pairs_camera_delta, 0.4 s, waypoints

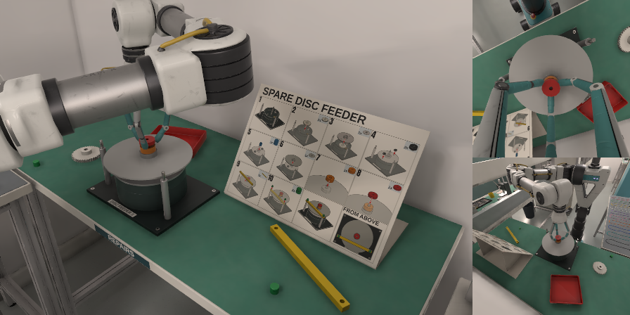R -219 -42 989, 0 86 51, 3 -51 86, 33, tips 0 -24 199, 20 12 198, -20 11 198. Base. Camera 627, 0 -86 -51

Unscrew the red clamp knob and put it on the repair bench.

position x=-1 y=+1 z=+0 rotation rx=+0.0 ry=-11.6 rz=-6.8 grip=+6 thumb thumb_x=+0 thumb_y=-4 thumb_z=+0 index index_x=+3 index_y=+2 index_z=+0 middle middle_x=-3 middle_y=+3 middle_z=+0 | base forward=-1 left=+0 turn_left=+0.0
